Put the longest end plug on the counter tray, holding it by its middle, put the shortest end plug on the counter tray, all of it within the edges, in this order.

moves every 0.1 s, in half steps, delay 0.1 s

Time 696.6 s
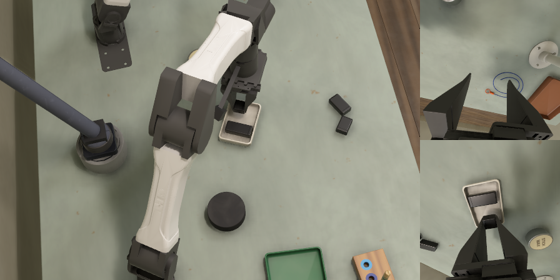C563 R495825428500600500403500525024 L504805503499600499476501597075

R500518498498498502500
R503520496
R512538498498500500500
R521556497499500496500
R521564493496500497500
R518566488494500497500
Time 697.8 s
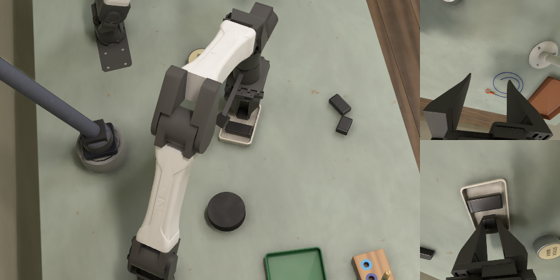C563 R496831428501600500403501526024 L504805503499600499476501597075

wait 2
R507520493
R509484495498500498500
R509440495503500496500
R509396481
R510356459503498494500
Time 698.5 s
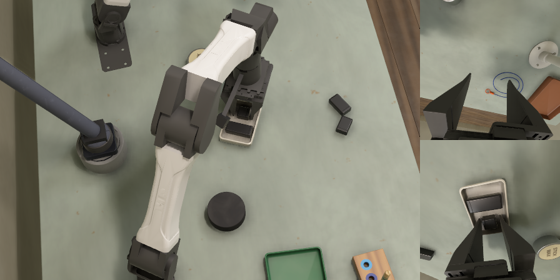C563 R496830427500600499403500526038 L504805503499600499476501597075

R508348416
R502358371505496495500
R493386346
R483426336
R480462368
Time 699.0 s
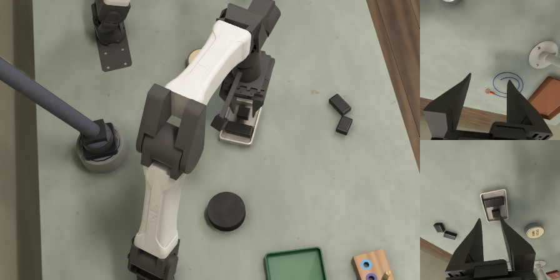C563 R496808412504600505404502527038 L504805503499600499476501597075

R482484411
R489492446
R494494469
R499492482498498498500
hold
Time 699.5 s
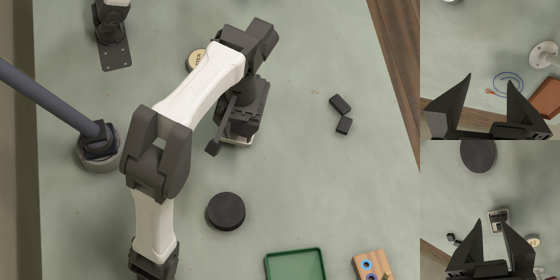C563 R494807402502600501403501525038 L504805503499600499476501597075

hold
R502492488500500498500
hold
hold
hold
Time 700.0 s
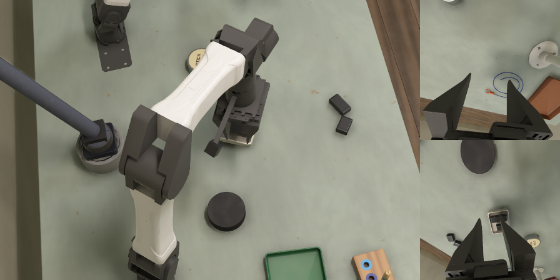C563 R494807402502600501403501525038 L504805503499600499476501597075

R501494490
R501494490
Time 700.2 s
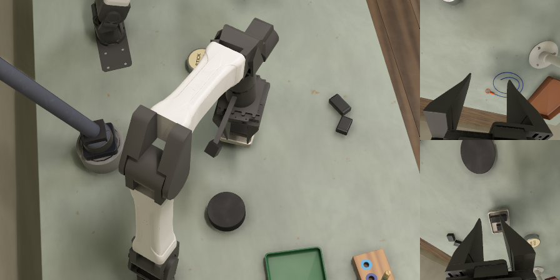C563 R494807402502600501403501525038 L504805503499600499476501597075

done
